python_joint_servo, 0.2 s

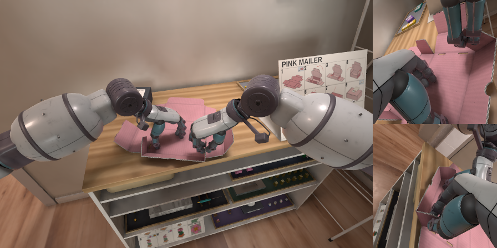R joints 84 47 -57 119 77 -68 -26, 629 -65 60, 19 -2 -98, 10 100 0, 0, tips 23 50 153, 29 68 154, 6 68 154. L joints 87 44 -62 110 66 -64 5, 704 66 23, 1 0 -100, -60 80 0, 79, tips 21 -9 153, 29 -110 155, 5 -108 154. Torso joints 412. Base. Head 0 41. Camera 224 0 513, 76 0 -65, 0 -100 0
right.servo_j([1.472, 0.822, -0.994, 2.078, 1.351, -1.187, -0.449])
right.gripper.move(0.000)
right.move_thumb(0.023, 0.050, 0.153)
right.move_index(0.029, 0.068, 0.154)
right.move_middle(0.006, 0.068, 0.154)
left.servo_j([1.517, 0.773, -1.090, 1.917, 1.155, -1.117, 0.096])
left.gripper.move(0.079)
left.move_thumb(0.021, -0.009, 0.153)
left.move_index(0.029, -0.110, 0.155)
left.move_middle(0.005, -0.108, 0.154)
torso.move(0.412)
base.move(0.000, 0.000, 0.000)
head.move(0.000, 0.714)

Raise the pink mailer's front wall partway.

right.servo_j([1.498, 0.771, -0.993, 1.927, 1.483, -1.244, -0.506])
right.move_thumb(0.022, 0.060, 0.149)
right.move_index(0.029, 0.063, 0.152)
right.move_middle(0.006, 0.065, 0.152)
left.servo_j([1.519, 0.758, -1.112, 1.893, 1.149, -1.142, 0.091])
left.gripper.move(0.082)
left.move_thumb(0.021, -0.008, 0.153)
left.move_index(0.030, -0.110, 0.155)
left.move_middle(0.006, -0.108, 0.154)
torso.move(0.411)
